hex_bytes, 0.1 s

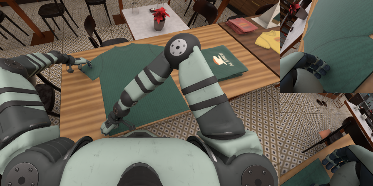R -148 578 68, 1 100 0, -84 1 -54, 41, tips 13 13 104, 17 66 105, 4 67 105, -10 68 102. L -385 577 486, 0 100 0, -65 0 -76, 49, tips 13 -9 105, 18 -70 105, 4 -70 105, -10 -71 102. Base. Head 0 63. Camera 1397, 0 89 45, 100 0 0

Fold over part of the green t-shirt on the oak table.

7FF80080D8008008007BC8008008008008008008008008008008008007FF80080780080080063F800800800800800800800800800800800800800800800800800
